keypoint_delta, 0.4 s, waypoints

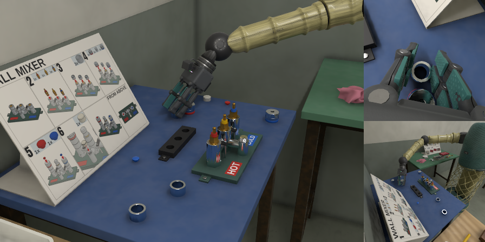R -29 507 1102, -60 73 -32, -46 0 89, 33. Camera 1390, -1 45 89, 100 1 0

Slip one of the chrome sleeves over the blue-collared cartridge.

R503476499495499506504499489
